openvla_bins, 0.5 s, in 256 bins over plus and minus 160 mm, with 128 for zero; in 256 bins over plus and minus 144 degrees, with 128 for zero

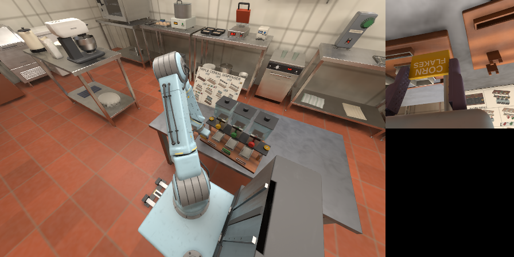R 51 35 891, 17 45 87, -81 -45 39, 55. Base. Camera 778, 0 -65 -76

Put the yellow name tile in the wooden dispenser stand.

173 151 116 128 129 130 161 128 128 128
